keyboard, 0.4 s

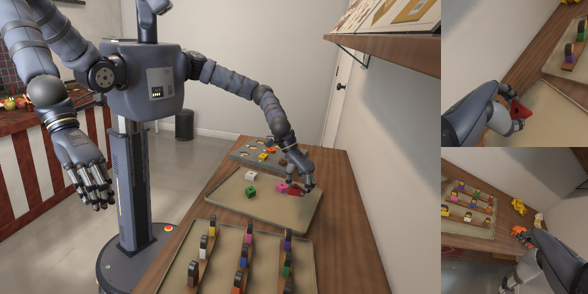R -256 335 526, 0 100 0, 78 0 -62, 96, tips 15 -12 123, 21 106 124, 4 106 125, -13 107 122, -28 104 102. L 295 496 849, 0 100 0, -77 0 64, 35, tips 16 -20 124, 25 -71 125, 6 -70 125, -9 -40 58, -21 -39 53. Base. Camera 597, 2 39 92, 100 -5 0

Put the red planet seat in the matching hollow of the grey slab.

L> d24 r47 w26 e9 x16 thumb 0 -1 0 ring -1 0 -1 little 0 -1 -1
